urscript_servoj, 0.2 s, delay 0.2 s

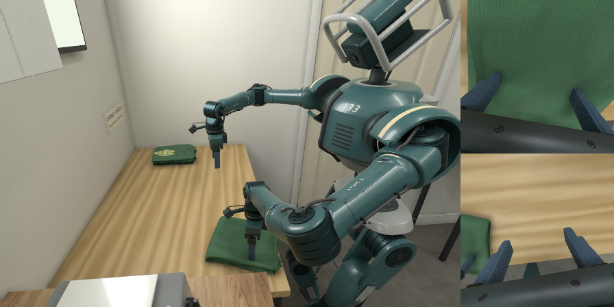R joints 82 46 -83 97 -96 92 -134, 481 -217 991, 0 -1 -100, 9 -100 1, 75. L joints 71 27 -105 104 -113 72 69, 370 70 822, 0 -1 -100, -26 -97 0, 99. Torso joints 449. Base. Camera 483 679 1458, -6 -90 -44, -100 7 -2
servoj([1.4289, 0.7969, -1.4569, 1.7015, -1.6742, 1.6050, -2.3374]) # right
rq_move(81) # right
servoj([1.2449, 0.4648, -1.8340, 1.8208, -1.9755, 1.2575, 1.1977]) # left
rq_move(24) # left
set_torso([0.449])
set_base([0.000, 0.000, 0.0000])

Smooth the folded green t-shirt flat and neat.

servoj([1.2152, 0.4907, -1.8235, 1.8668, -2.0038, 1.2760, 1.3702]) # left
